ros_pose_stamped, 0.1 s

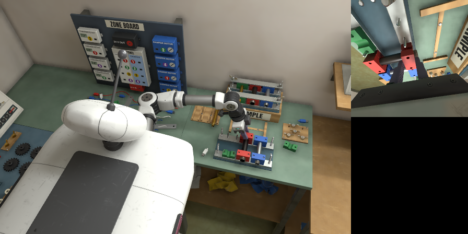R 655 -333 928, 0 -37 -93, 100 0 0, 29. Base. Camera -185 -329 2034, 60 24 -76, 29 -95 -8
pose: {position: {x: 0.6547, y: -0.3326, z: 0.9279}, orientation: {x: 0.693, y: 0.696, z: -0.130, w: 0.132}}
gripper: {position: 0.0295}
base: {forward: 0.0000, left: 0.0000, turn_left: 0.000}

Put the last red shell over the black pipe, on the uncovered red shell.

pose: {position: {x: 0.6547, y: -0.3327, z: 0.9217}, orientation: {x: 0.690, y: 0.699, z: -0.130, w: 0.133}}
gripper: {position: 0.0000}
